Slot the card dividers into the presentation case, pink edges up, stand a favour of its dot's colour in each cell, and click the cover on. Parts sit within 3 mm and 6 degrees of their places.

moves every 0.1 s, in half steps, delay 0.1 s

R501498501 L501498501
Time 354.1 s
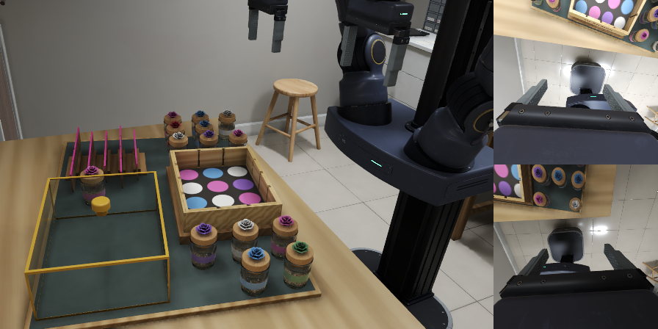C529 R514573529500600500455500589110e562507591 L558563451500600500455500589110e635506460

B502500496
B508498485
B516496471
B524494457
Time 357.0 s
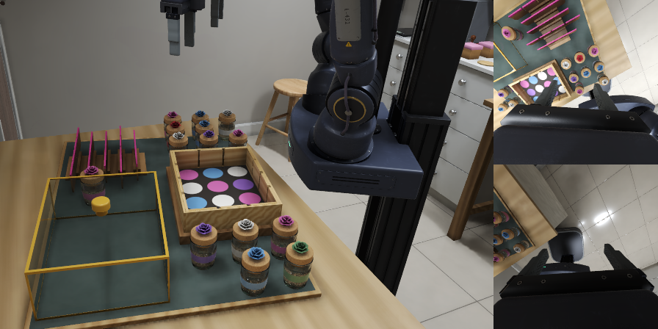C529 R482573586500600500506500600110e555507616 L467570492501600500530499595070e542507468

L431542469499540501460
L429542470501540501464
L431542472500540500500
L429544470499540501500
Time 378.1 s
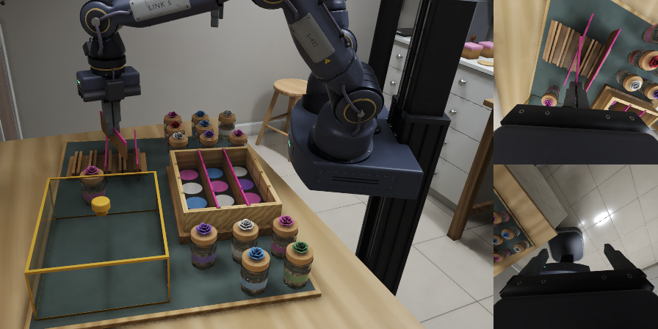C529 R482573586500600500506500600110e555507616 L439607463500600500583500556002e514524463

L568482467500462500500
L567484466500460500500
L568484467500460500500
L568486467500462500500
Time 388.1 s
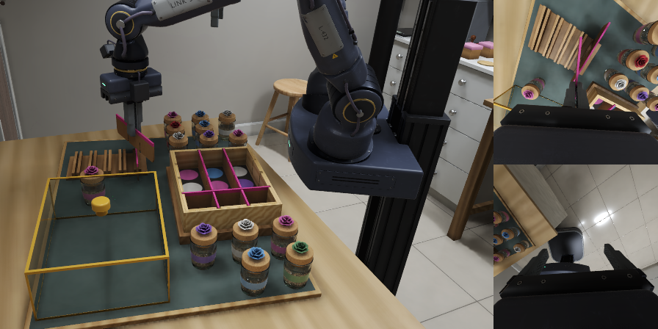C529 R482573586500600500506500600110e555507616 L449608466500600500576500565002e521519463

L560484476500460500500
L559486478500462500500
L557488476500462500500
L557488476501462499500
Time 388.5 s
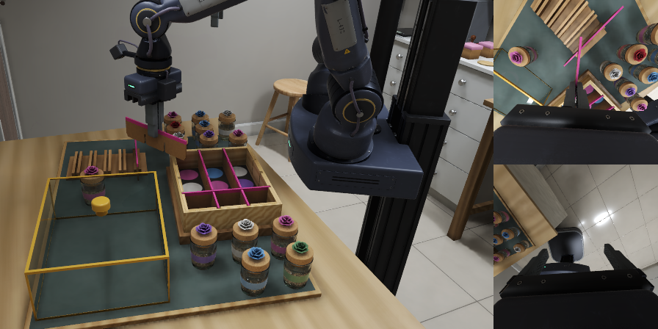C529 R482573586500600500506500600110e555507616 L461605461499600500554501584002e532513462

L560488476500460497500
L559488478499462499500
L557488476500462500500
L558488475500460500500
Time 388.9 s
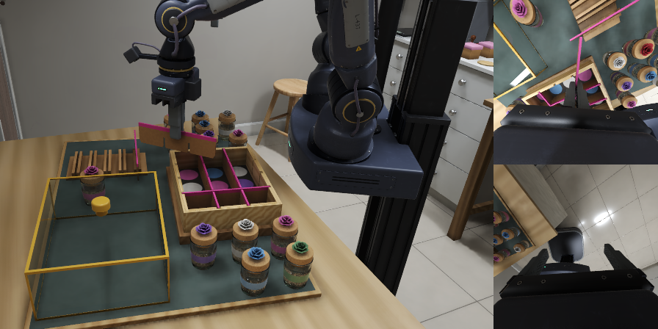C529 R482573586500600500506500600110e555507616 L473603456500600500528500596002e543509461

L560490476500460500500
L560490476500462500500
L557490476500462500500
L554490479499462499500
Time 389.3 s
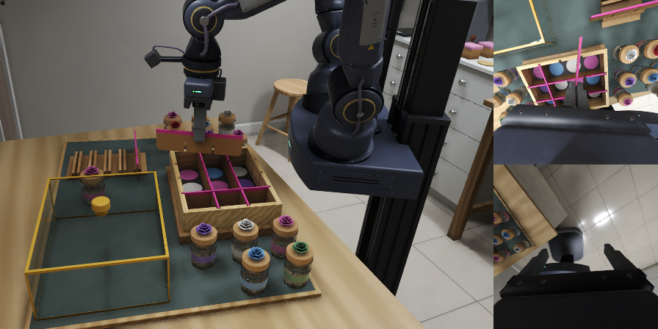C529 R482573586500600500506500600110e555507616 L484601450500600500500500600002e554507461

L546492482499468499500
L535498486500478500500
L521520492500488500500
L510538498
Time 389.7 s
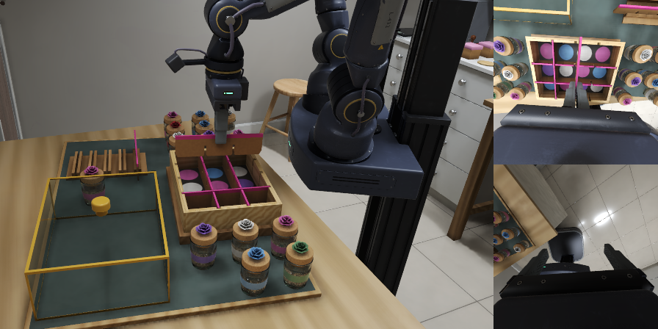C529 R482573586500600500506500600110e555507616 L494600446500600499477501597002e563506461

L503540500
L503532500
L503518500
L501508501
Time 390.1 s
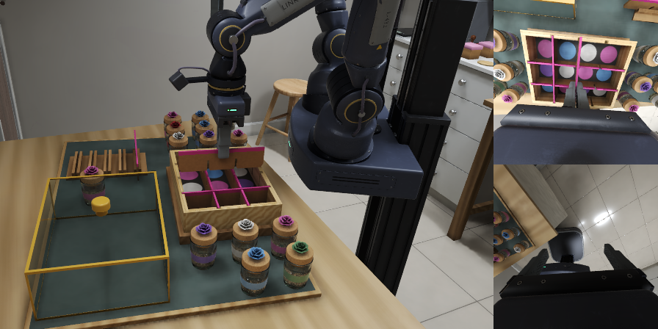C529 R482573586500600500506500600110e555507616 L495608446500600499475501597002e559507461

hold
L501500501
hold
hold
L503506500
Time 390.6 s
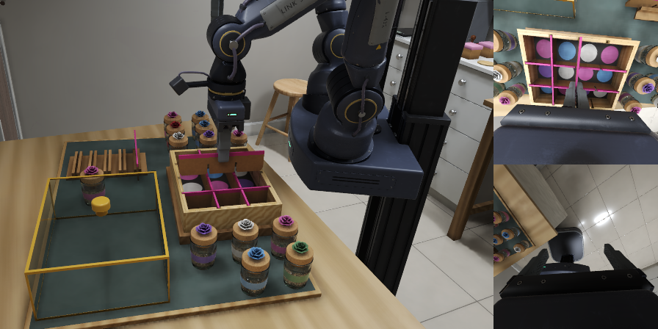C529 R482573586500600500506500600110e555507616 L495609446500600499475501597002e558507460

L503512500501500501500
L503520500
L501526501
L501538501
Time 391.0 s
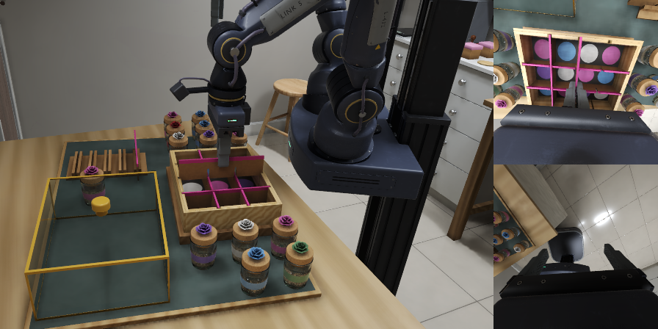C529 R482573586500600500506500600110e555507616 L495612446500600500475500597002e557507460

L501546501
L503542500
L503528500500500500518
L501512501
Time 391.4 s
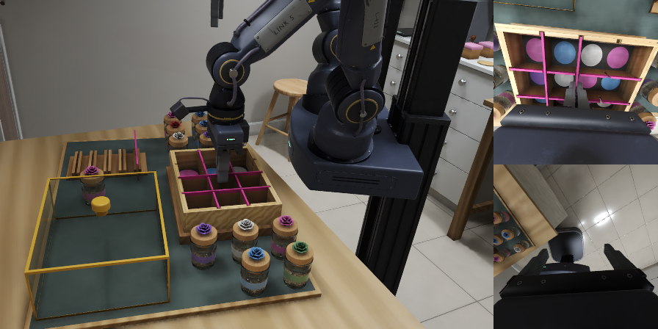C529 R482573586500600500506500600110e555507616 L495621446500600500475500597002e551508460

hold
hold
hold
hold
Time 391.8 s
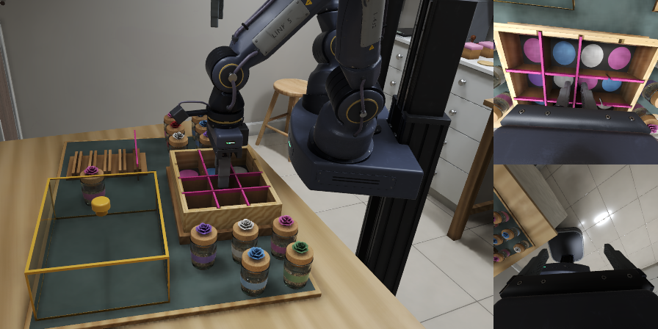C529 R482573586500600500506500600110e555507616 L495622446500600500475500597020e549509459

hold
hold
hold
L503482500
L501466501
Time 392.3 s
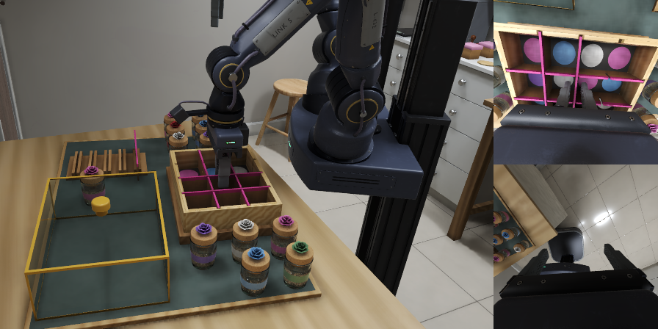C529 R482573586500600500506500600110e555507616 L495622446500600500475500597020e549509459

L499460501500502500500
L496466504500504500500
L485476511500514500500
L474488520500526500500
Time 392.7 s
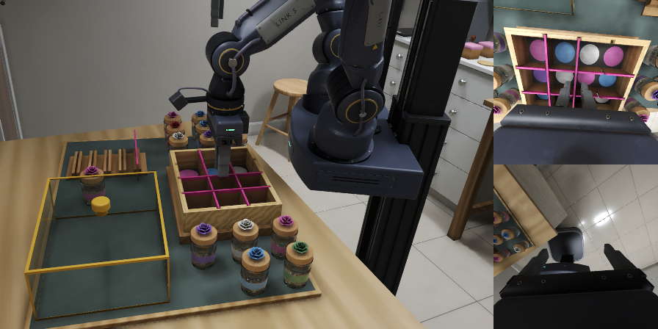C529 R482573586500600500506500600110e555507616 L494615446500600500477500597020e554507460

L466496526500534500500
L460498529500538500500
L462498527500538500500
L459498527500538500500
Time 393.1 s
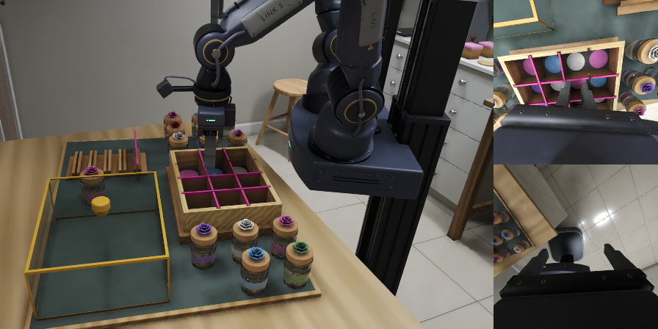C529 R482573586500600500506500600110e555507616 L487614451500600500499500600020e549508460

L460498529500538500500
L460498529501538501500
L459496527501538501500
L459498527500538500500
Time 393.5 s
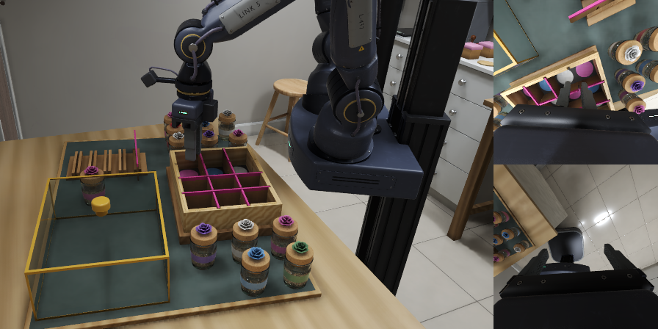C529 R482573586500600500506500600110e555507616 L478614457500600500527500596020e542510461

L460498529500538500500
L460498529500538500500
L460498526499538501500
L459498527499538501500
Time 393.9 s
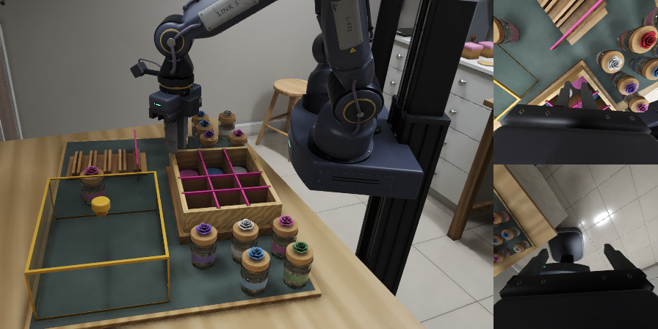C529 R482573586500600500506500600110e555507616 L469613463501600500553499585020e535512461

L460498529501538501500
L460498529501538501500
L462498527500538500500
L460498529500538500500
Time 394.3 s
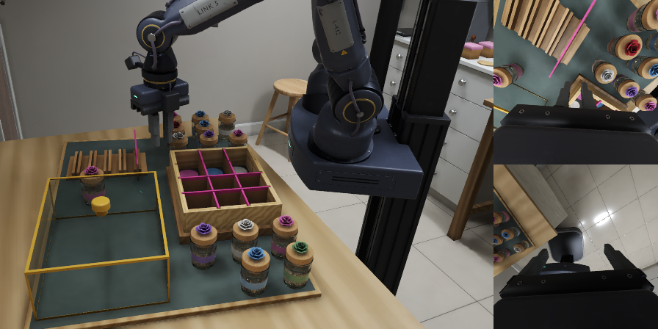C529 R482573586500600500506500600110e555507616 L460613469500600500575500566020e528515462

L459500530500538500500
L460500526500538500500
L461500524500536500500
L466502523500532503500
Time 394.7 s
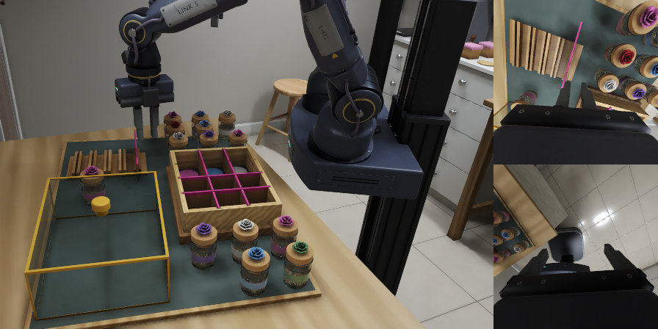C529 R482573586500600500506500600110e555507616 L451613475501600500590499543020e520519464

L475504518500524503500
L485508513500516500500
L495516506500508500500
L499522501
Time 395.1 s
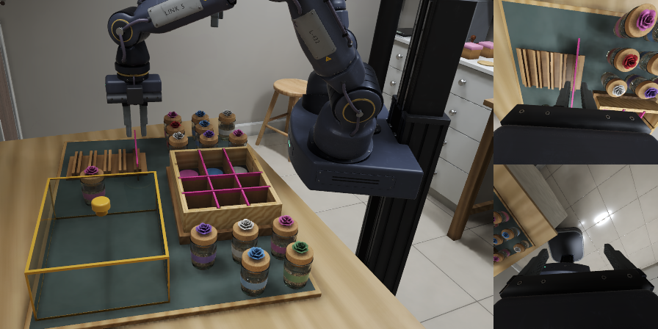C529 R482573586500600500506500600110e555507616 L445615479501600500597499525020e515522465

L501518499
hold
L503502500
hold
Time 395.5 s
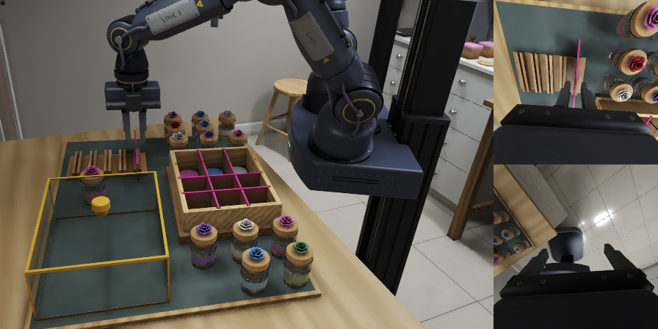C529 R482573586500600500506500600110e555507616 L445618479500600500597500524020e513524465

hold
hold
L503508500
L503518497
L503526497
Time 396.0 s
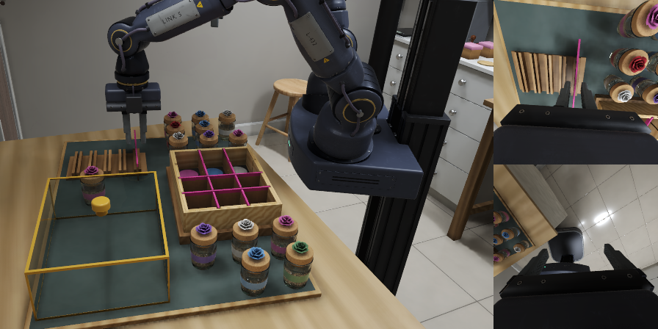C529 R482573586500600500506500600110e555507616 L445620479500600500597500524020e513524465

L501528499500500500490
L503520500
L503512500
hold
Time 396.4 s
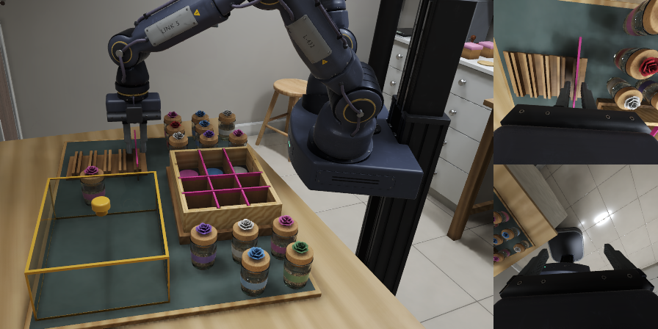C529 R482573586500600500506500600110e555507616 L445625478501600500597500524014e511526465

L503502500
L501500501500500500490
hold
L501494501
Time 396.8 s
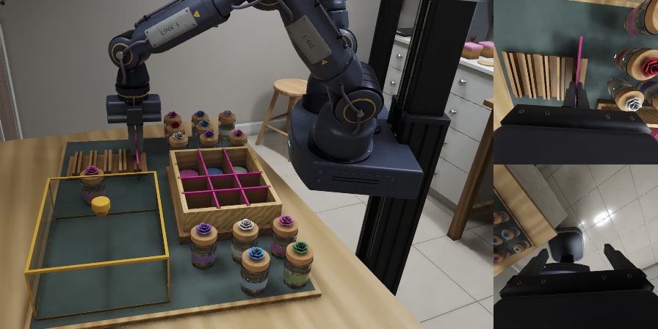C529 R482573586500600500506500600110e555507616 L445625478501600500597499524002e511526465

L503480500
L504460498500498503500
L517438494500486503500
L531428490500472500500
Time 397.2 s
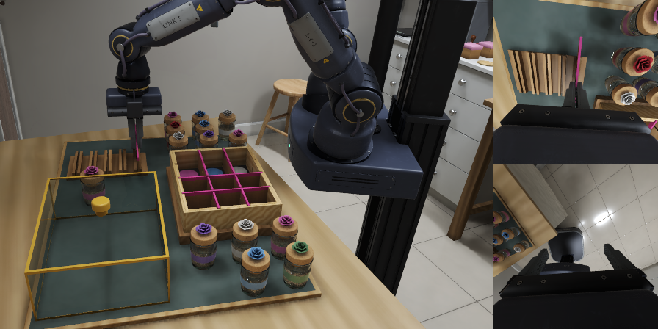C529 R482573586500600500506500600110e555507616 L446620478500600500597500526002e513524464

L539438487499464499500
L542454484499462499500
L543466483501460499500
L543472483501460499500
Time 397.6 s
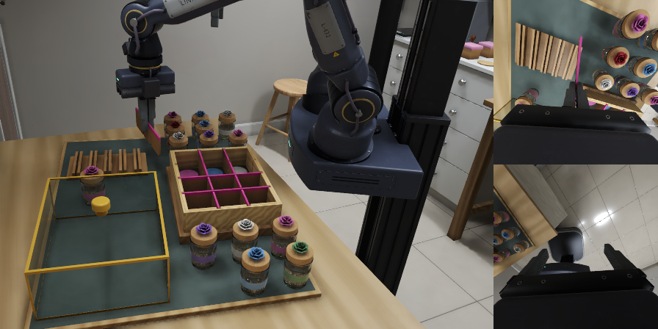C529 R482573586500600500506500600110e555507616 L454608475500600500587500550002e523517464

L543478483500460500500
L543482485500460500500
L545484484500458500500
L545486484500460500500
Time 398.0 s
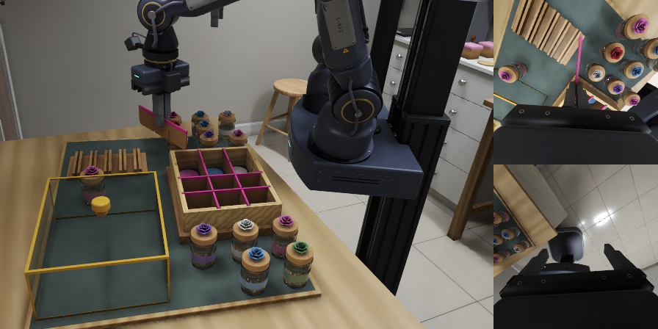C529 R482573586500600500506500600110e555507616 L462604471500600500568500574002e532513463

L542486484500460500500
L542488484500460500500
L542490484500460500500
L542490484500460500500
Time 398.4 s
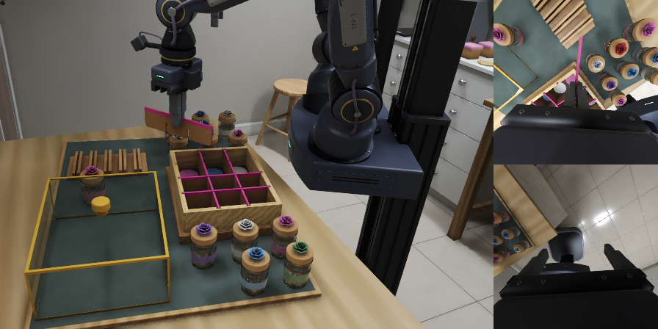C529 R482573586500600500506500600110e555507616 L471602468500600500543500590002e541509463

L542492484500460500500
L545492484500460497500
L543494485500462497500
L542494484500460500500
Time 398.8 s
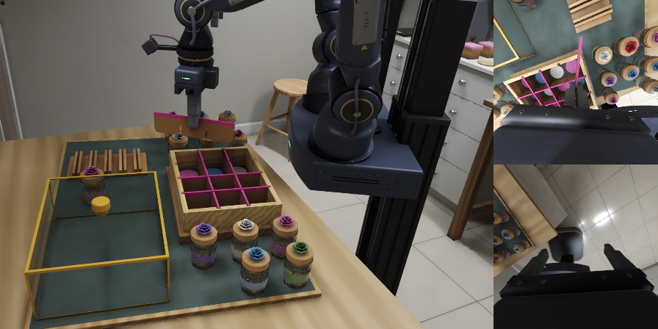C529 R482573586500600500506500600110e555507616 L480600464500600500515500599002e549507462

L542496484500460500500
L542496484500462500500
L538500486500466500500
L531504490500472500500
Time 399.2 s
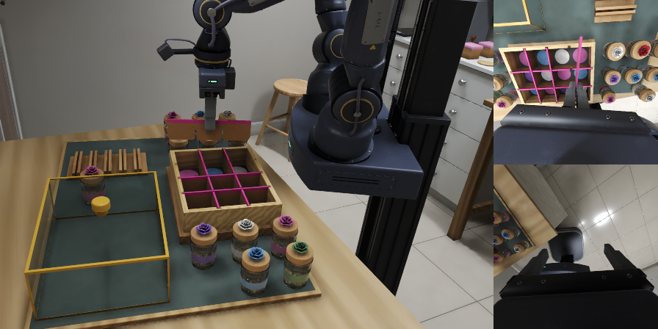C529 R482573586500600500506500600110e555507616 L488600461500600500486500599002e558507461

L518520495500484500500
L508536497500494500500
L504540498
L503532500
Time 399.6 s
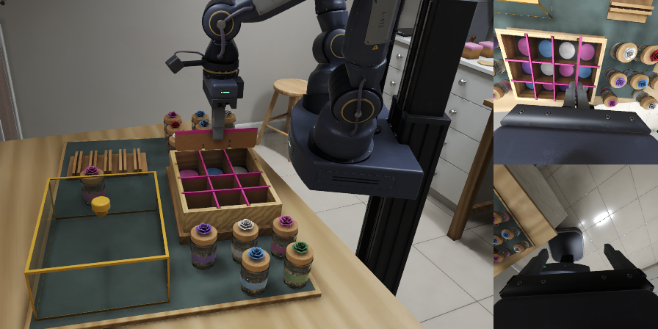C529 R482573586500600500506500600110e555507616 L491605459500600500476500597002e559506461

L504518501
L501508501
L501502501
hold
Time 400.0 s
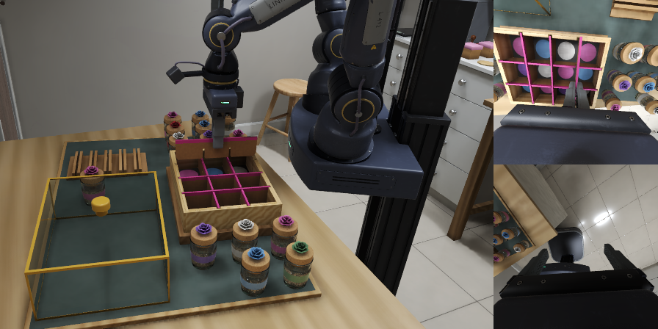C529 R482573586500600500506500600110e555507616 L491609460500600500476500597002e557507461

hold
hold
L501506499500498500500
L501514499
L503520500
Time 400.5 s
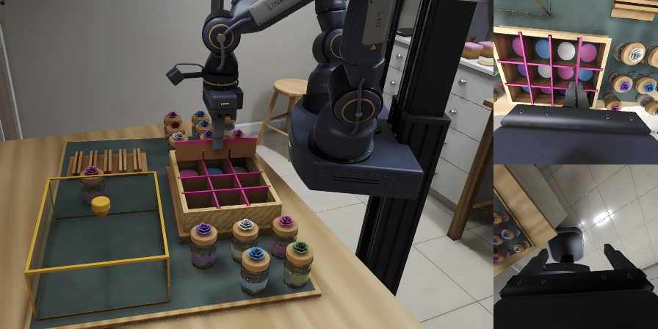C529 R482573586500600500506500600110e555507616 L491610459500600500475500597002e556507461

L501526501
L501538501
L501548501499500501500
L503542500
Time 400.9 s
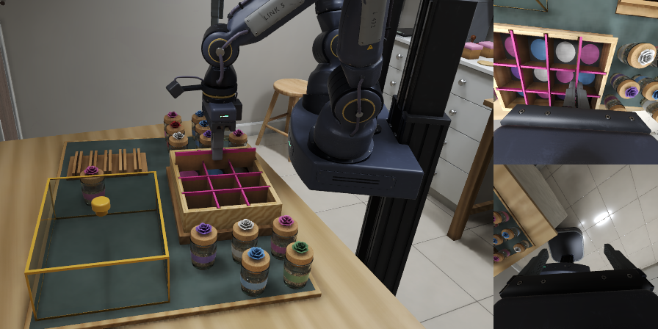C529 R482573586500600500506500600110e555507616 L491617459500600500475500597002e552507461

L503528500500500500518
L501512501
L501502501
hold
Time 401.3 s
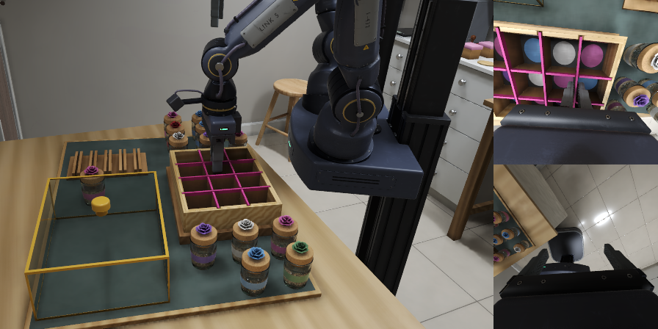C529 R482573586500600500506500600110e555507616 L491622459500600500475500597016e547508461

hold
hold
L500482500
L500464500500500500540
L501444501
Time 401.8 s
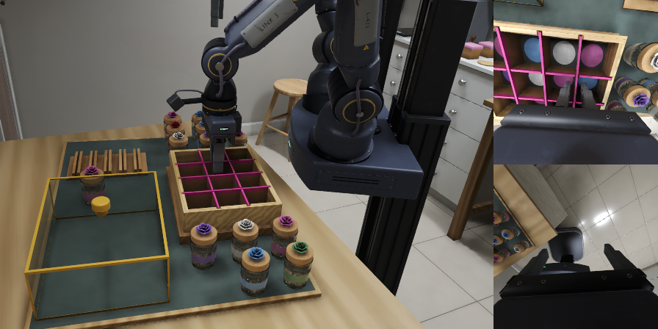C529 R482573586500600500506500600110e555507616 L491621459500600500475500597020e548508461

L503432508500502500500
L504436534500512500500
L504452564500522500500
L505472586500532500500
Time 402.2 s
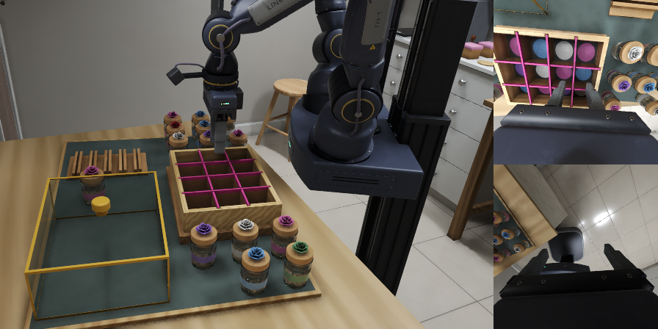C529 R483573586500600500506500600110e555507616 L491608462500600500479500598047e557507461

L507482599500536500500
L507490604500538500500
L507496604500538500500
L506500603501538501500
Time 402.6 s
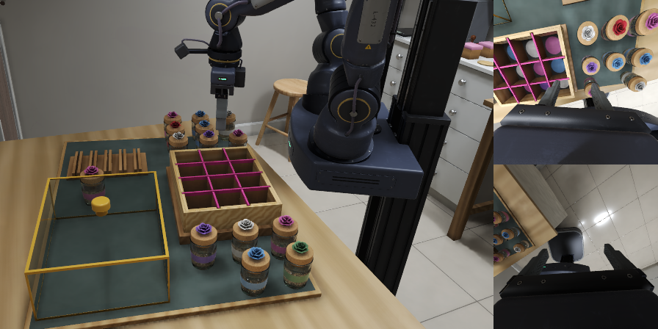C529 R482573586500600500506500600110e555507616 L492604482500600499503501600060e557506462

L507500604503538500500
L507502602501536499500
L507504602500536500500
L507504590501532501500
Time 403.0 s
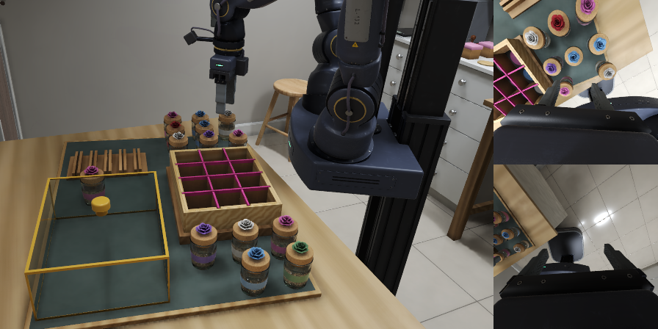C529 R482573586500600500506500600110e555507616 L494604504500600499531501595060e549506466

L506504576503528500500
L505512551501520499500
L503520527500510500500
L502524510
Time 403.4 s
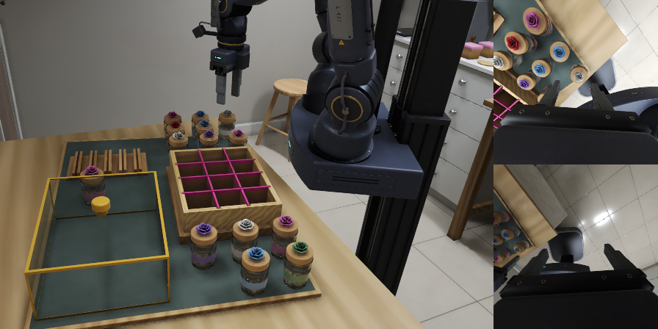C529 R482573587500600500506500600110e555507616 L495606520500600500549500587060e541507472

L503524503
L501518499
L501510499
hold
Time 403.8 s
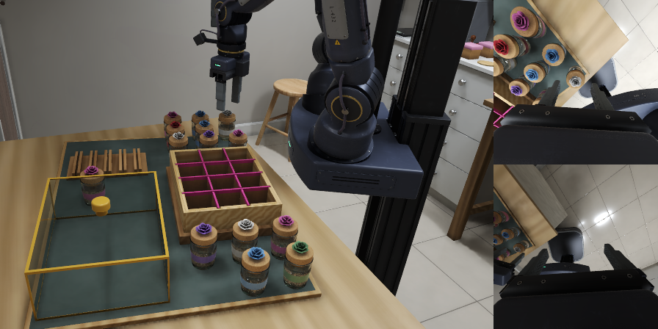C529 R482573587500600500506500600110e555507616 L495611521500600500550500586060e538507474

hold
hold
L503512500
L503528500
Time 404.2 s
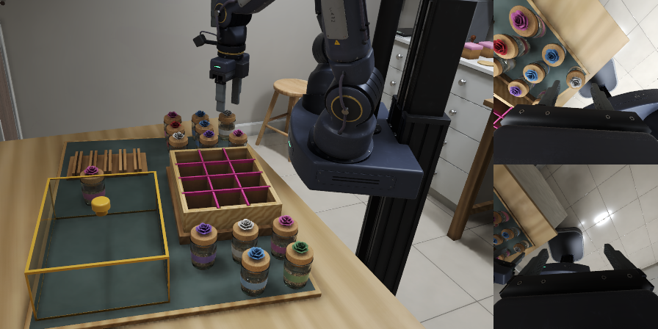C529 R482573587500600500506500600110e555507616 L495612521500600500550500586060e537507474

L504540498
L503542500501500501481
L503530500
L501516499
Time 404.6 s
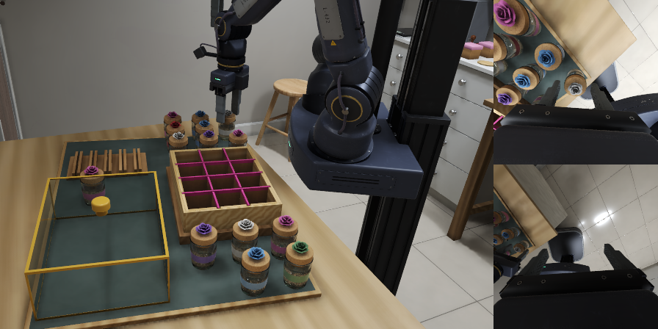C529 R482573587500600500506500600110e555507616 L495620521500600500550500587060e533509476

hold
hold
L503500500500500500490
L503500500500500500490
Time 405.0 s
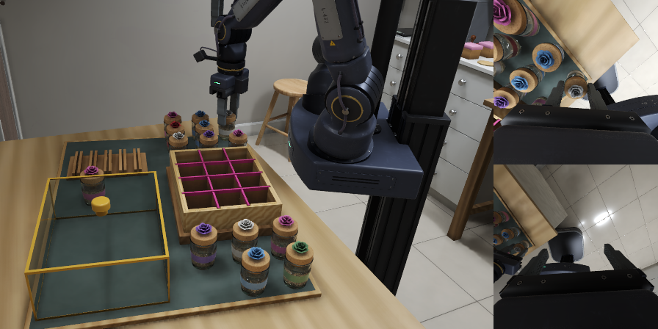C529 R482573587500600500506500600110e555507616 L495621521499600500550500587045e532509477

L503498500500500500490
L503484500
L503466497
L502440486
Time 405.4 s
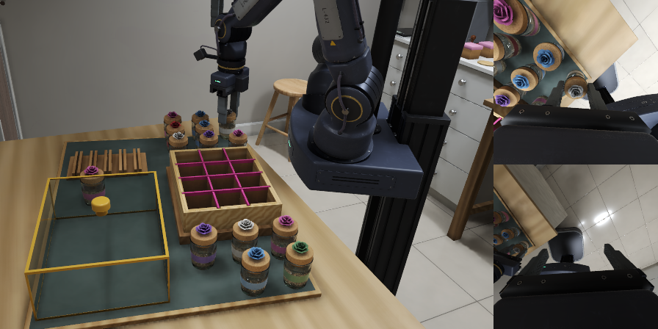C529 R482573587500600500506500600110e555507616 L495619521500600500550500587044e533509476

L504420472
L511418450500502500500
L514430431
L515446416
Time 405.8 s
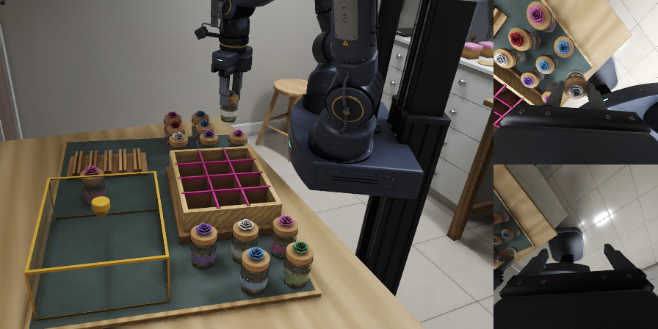C529 R482573587500600500506500600110e555507616 L496604513499600501551500586044e545506469

L516460403
L518476397
L518486400
L518492400
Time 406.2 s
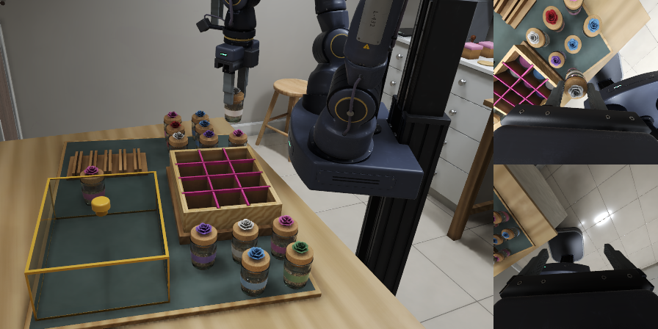C529 R482573586500600500506500600110e555507616 L499597493500600501551499586044e562506461

L517496399
L516502412499502499500
L513506430
L510516457
